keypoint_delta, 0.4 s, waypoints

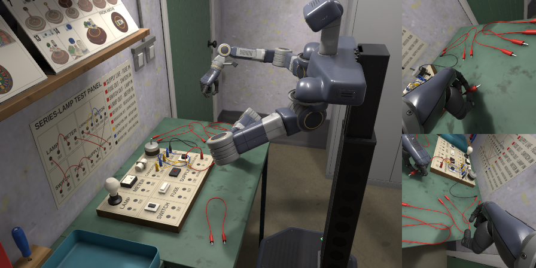R 16 715 1626, 0 100 0, -74 0 -67, 10, tips 18 29 106, 18 64 108, 6 43 74, -10 40 66, -21 39 60. L 89 850 1318, 0 100 0, 75 0 -66, 0, tips 18 -36 105, 19 -56 107, 6 -45 62, -10 -42 56, -22 -42 51. Base. Camera 874, -2 50 87, 100 5 0

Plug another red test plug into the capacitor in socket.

R500500500504500503497500497t500500499i500500500m500500499l500500500 L450423475489500483483500490t502487493i503512493m500501501r500500500l500500500 B500500500
